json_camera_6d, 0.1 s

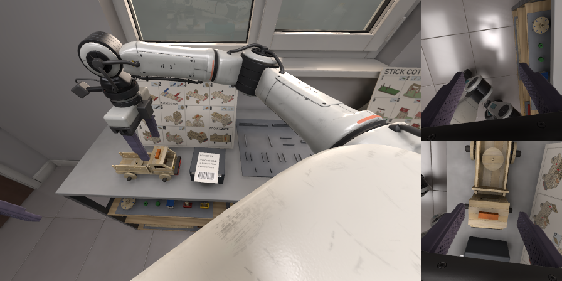R -194 14 451, 0 65 76, 8 -75 65, 83. L -404 210 282, 0 67 74, 3 -74 67, 86. Base. Head -33 49. Camera 497, 0 -66 -75
{"right": {"position": [-0.194, 0.014, 0.451], "rotation": [-0.997, -0.066, 0.051, 0.083, -0.754, 0.652], "gripper": 0.083}, "left": {"position": [-0.404, 0.210, 0.282], "rotation": [-0.999, -0.025, 0.023, 0.034, -0.742, 0.669], "gripper": 0.086}, "base": [0.000, 0.000, 0.000], "head": [-0.578, 0.850]}

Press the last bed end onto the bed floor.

{"right": {"position": [-0.145, 0.006, 0.454], "rotation": [-0.984, -0.138, 0.114, 0.179, -0.748, 0.639], "gripper": 0.083}, "left": {"position": [-0.403, 0.210, 0.282], "rotation": [-0.999, -0.026, 0.022, 0.034, -0.742, 0.670], "gripper": 0.086}, "base": [0.000, 0.000, 0.000], "head": [-0.578, 0.850]}
